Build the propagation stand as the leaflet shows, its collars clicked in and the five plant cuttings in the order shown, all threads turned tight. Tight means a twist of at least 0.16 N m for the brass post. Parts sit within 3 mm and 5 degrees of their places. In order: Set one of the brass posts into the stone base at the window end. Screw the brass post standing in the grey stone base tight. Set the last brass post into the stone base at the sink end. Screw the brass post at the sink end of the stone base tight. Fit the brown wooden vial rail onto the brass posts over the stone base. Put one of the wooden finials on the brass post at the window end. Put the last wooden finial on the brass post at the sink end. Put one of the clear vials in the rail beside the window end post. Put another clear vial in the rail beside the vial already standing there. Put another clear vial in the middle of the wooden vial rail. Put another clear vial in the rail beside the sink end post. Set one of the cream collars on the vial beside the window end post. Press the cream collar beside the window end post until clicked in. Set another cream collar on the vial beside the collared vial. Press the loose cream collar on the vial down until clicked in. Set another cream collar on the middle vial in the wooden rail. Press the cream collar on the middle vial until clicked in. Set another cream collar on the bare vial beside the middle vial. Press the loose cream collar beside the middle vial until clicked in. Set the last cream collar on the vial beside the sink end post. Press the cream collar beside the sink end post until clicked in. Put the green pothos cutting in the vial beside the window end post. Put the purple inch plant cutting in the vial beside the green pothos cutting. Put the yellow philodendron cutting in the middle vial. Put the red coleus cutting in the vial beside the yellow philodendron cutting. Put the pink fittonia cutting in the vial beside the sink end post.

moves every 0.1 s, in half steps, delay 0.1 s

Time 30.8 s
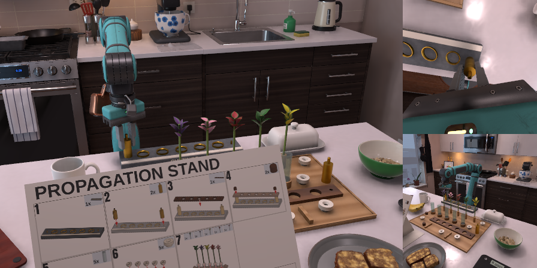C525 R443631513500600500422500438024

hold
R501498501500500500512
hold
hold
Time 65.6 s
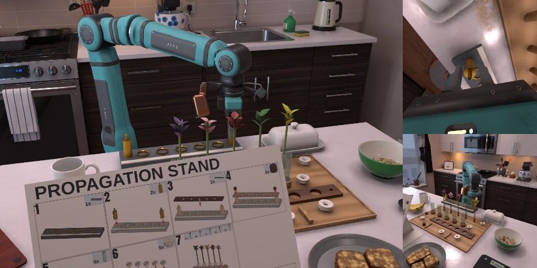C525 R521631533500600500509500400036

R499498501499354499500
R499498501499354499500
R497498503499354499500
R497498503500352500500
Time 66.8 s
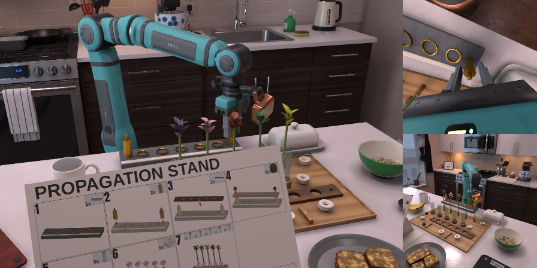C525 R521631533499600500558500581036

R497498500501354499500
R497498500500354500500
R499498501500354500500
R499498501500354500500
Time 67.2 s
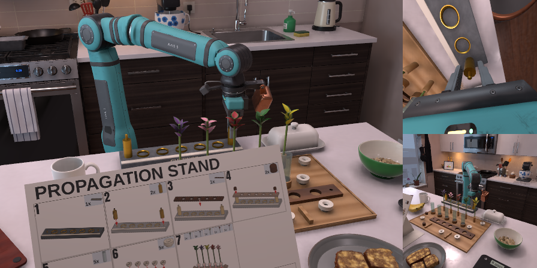C525 R521631533500600500481500598036

R499498501500354500500
R499498501500352500500
R497498503500352500500
R499498501500362500492
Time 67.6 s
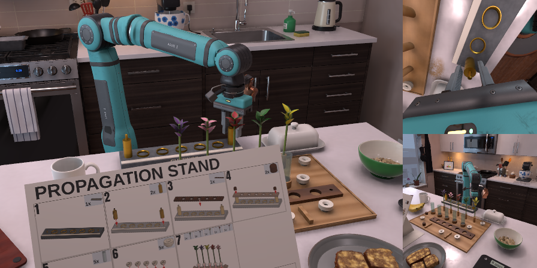C525 R521631533500600499416500554036

R499498501500404500500
R499498501500448500492
hold
R499498501500494500492
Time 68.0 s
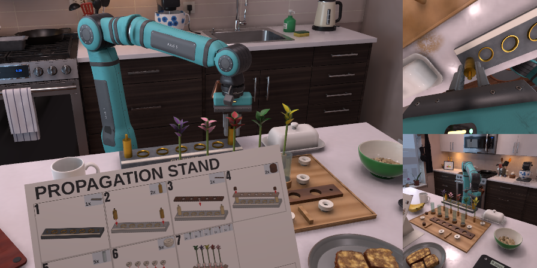C525 R521631533500600500400500495025

hold
R499498501500510500500
R499498501500550500500
R499498501500594500500
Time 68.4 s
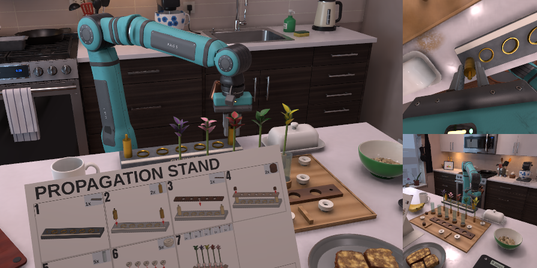C525 R521631533500600500400500493024

R499498501500628500500
R499498501500642500500
R497498503500646500500
R497498503500646500500
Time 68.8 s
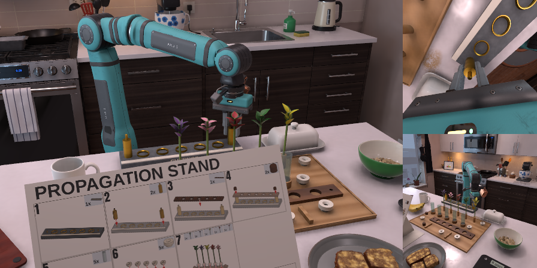C525 R521631533500600500413500550024

R497498503500646500500
R497498503500646500500
R497498503500648500500
R497498503500648500500
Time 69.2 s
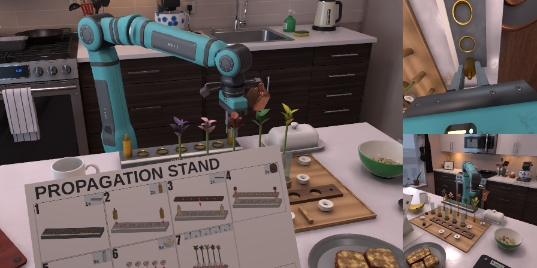C525 R521631533500600500476500597024

R497498503500648500500
R497498503500646500500
R497498503500646500500
R497498503500646500500
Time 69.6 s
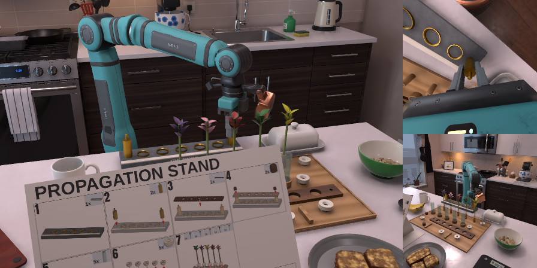C525 R521631533500600500555500584024

R497498503500648500500
R497498503500648500500
R499498501500648500500
R499498501500646500500
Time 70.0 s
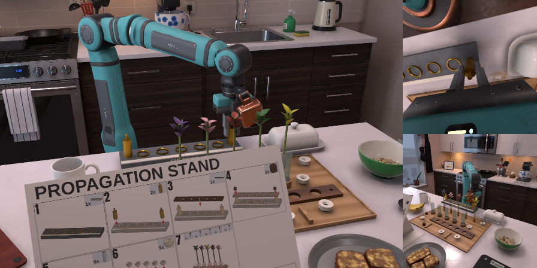C525 R521631533500600500598500518024

R499498501500646500500
R499498501500646500500
R499498501500648500500
R499498501500648500500
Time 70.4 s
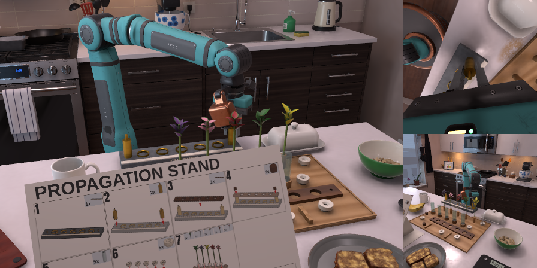C525 R521631533500600500581500441024

R499498501500648500500
R499498501500642500500
R499498501500606500500
R499498501500562500500
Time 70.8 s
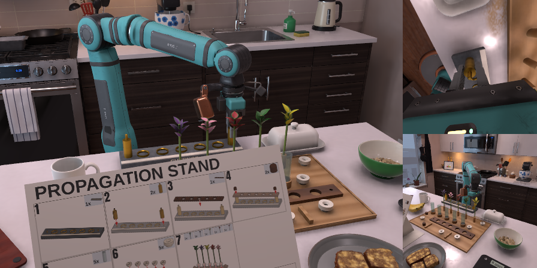C525 R521631533500600500512500401024

hold
hold
hold
hold
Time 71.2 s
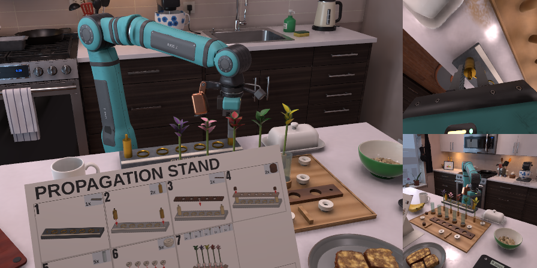C525 R521631533500600500485500401024

R499498501500500500512
hold
hold
hold
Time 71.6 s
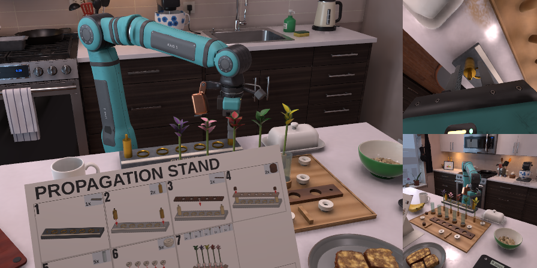C525 R521632533500600500485500401036

R497498503500480500500
R497498503500438500500
R497498503500396500500
R499498501499370499500
R499498501499358499500
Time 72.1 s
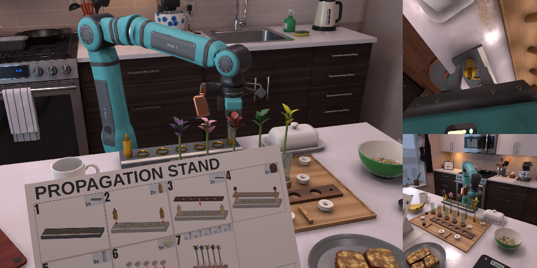C525 R521632533500600500510500401036

R499498501499354499500
R499496501500352500500
R499496501500350500500
R499498501500350500500
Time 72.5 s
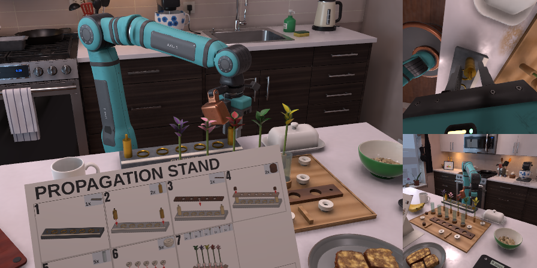C525 R521632533500600501578500438036

R497498503499348499500
R497498503499348499500
R497498503499348499500
R499498501500348500500
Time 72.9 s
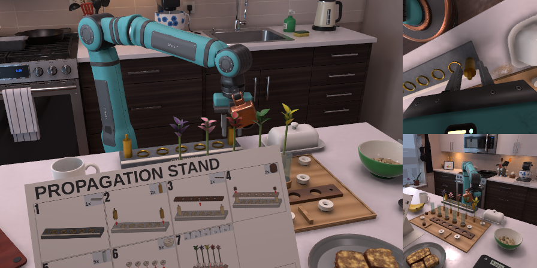C525 R521632533500600500599500516036

R499498501500350500500
R499498501500350500500
R499498501501350499500
R499498501501348499500
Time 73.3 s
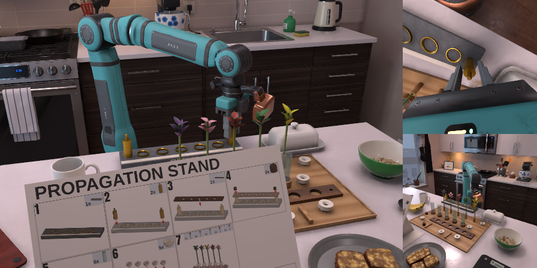C525 R521632533499600500554500584036

R497498500500348500500
R499496501500348500500
R499496501500348500500
R499496501500350500500
